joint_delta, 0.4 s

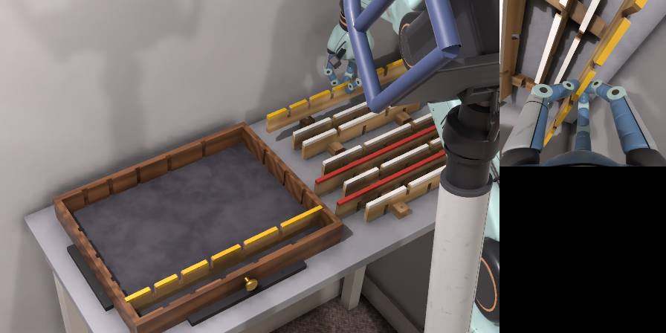R joints 22 50 53 3 69 -20, 598 -243 86, 0 0 -100, 100 -5 0, 2, tips 0 -14 146, 6 4 144, -4 4 145. Torso joints 258. Base. Camera -369 746 1137, 57 -44 -69, -58 -81 3

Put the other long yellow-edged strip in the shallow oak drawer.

R476446559496494524527t500527483i471482474m528482472 B500500500
